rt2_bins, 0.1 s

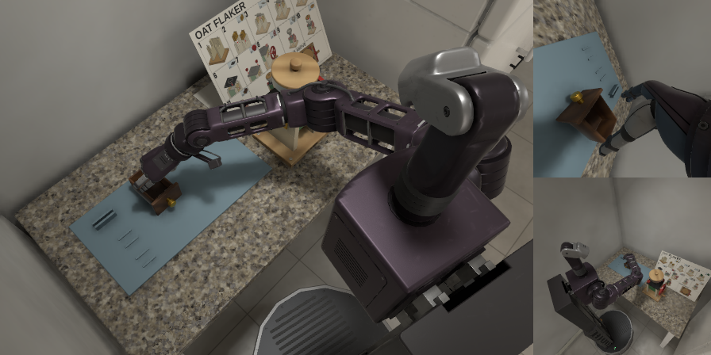R 514 241 121, 47 12 -88, -24 97 1, 81, tips 13 -10 104, 20 88 105, 5 89 105, -8 34 55, -18 32 50. Base. Camera -59 289 1001, 42 -26 -87, -52 -85 0

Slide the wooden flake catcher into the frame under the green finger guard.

0 128 130 125 127 128 130 0 128 128 128 128 128 128 128 128 128 128 128 128 128 128 128 128 128 128
